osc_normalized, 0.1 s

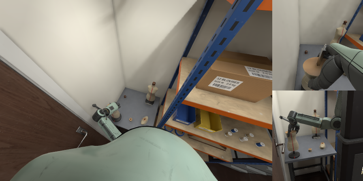R 398 402 258, 18 34 -92, 89 -46 0, 79, tips 20 7 149, 27 104 150, 5 107 150, -17 103 145. Base. Head 21 52. Camera 100 27 1085, 57 22 -79, 36 -93 0

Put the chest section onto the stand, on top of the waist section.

[-0.013, -0.024, 0.057, 0.000, 0.000, 0.000, -0.66, 0.000, -0.019, 0.000, 0.000, 0.025, 0.000, 0.000, 0.021, 0.000, 0.000, 0.023, 0.000, 0.000, 0.000, 0.000, 0.000, 0.000]
